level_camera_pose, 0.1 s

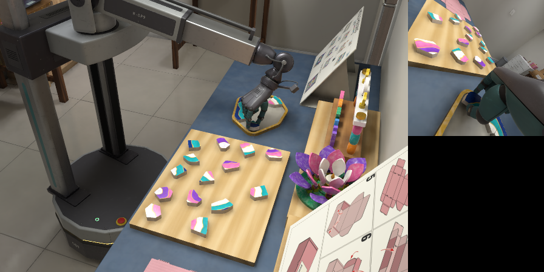R 175 846 1146, -3 100 -2, -84 -4 -54, 8, tips 15 28 122, 15 70 123, 7 32 70, -8 29 64, -17 30 57. Base. Camera 1682, 0 62 79, 100 0 0
R544712537497600498416496446008t500500500i500500500m500500500r500500500l500500500 B500500500

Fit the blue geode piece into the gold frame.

R544713536491599494416490447000t501513496i502486497r500500499l501500501
